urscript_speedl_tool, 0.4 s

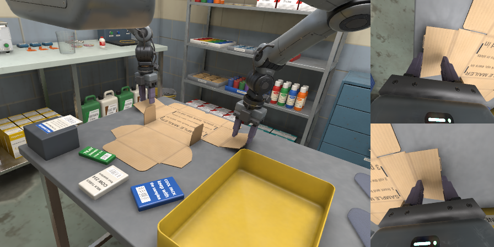R 237 414 761, -7 100 5, 79 9 -61, 47. L -145 414 1055, 7 100 -5, 79 -9 -60, 47. Base. Camera 451, 3 45 89, 100 -7 0

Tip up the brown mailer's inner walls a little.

speedl(in_tool([-0.001, -0.064, -0.067, 0.33, 0.00, 0.00]), a=5) # right
rq_move(135) # right
speedl(in_tool([-0.002, 0.065, -0.068, -0.33, 0.01, 0.00]), a=5) # left
rq_move(136) # left
set_base([0.000, 0.000, 0.000])
